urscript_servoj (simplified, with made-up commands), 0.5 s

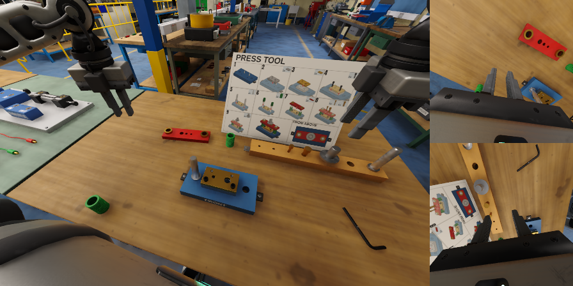R joints 103 41 -82 96 102 -104 -36, 448 -180 211, 0 1 -100, -100 -5 0, 45. L joints 116 80 -99 112 -80 104 -124, 360 380 182, 0 0 -100, 41 -91 0, 22. Torso joints 415. Base. Head 19 46. Camera 116 26 409, 66 22 -72, 32 -95 0
right: servoj([1.7909, 0.7179, -1.4381, 1.6742, 1.7777, -1.8232, -0.6223])
right: rq_move(150)
left: servoj([2.0316, 1.4002, -1.7269, 1.9482, -1.3880, 1.8167, -2.1577])
left: rq_move(204)
set_torso([0.415])
set_base([0.000, 0.000, 0.0000])
set_head([0.3282, 0.8003])

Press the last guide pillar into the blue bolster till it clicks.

right: servoj([1.7674, 0.8787, -1.4873, 1.3924, 1.6587, -1.8241, -1.0860])
left: servoj([2.0334, 1.3985, -1.7259, 1.9468, -1.3870, 1.8195, -2.1571])
set_torso([0.414])
set_base([0.000, 0.000, -0.0002])
set_head([0.3298, 0.7994])
